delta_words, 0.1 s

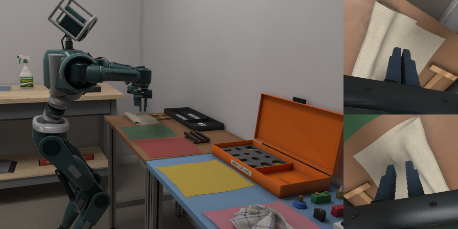R -162 444 2032, 0 100 1, -100 0 -9, 17. L -215 441 2180, 1 100 1, 78 -1 62, 3. Base. Camera 526, 1 23 97, 100 -3 0

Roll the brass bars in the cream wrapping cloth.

R right 12 up 11 near 5 cw 9 open 2 L right 3 up 12 away 11 ccw 8 open 14 B500500500
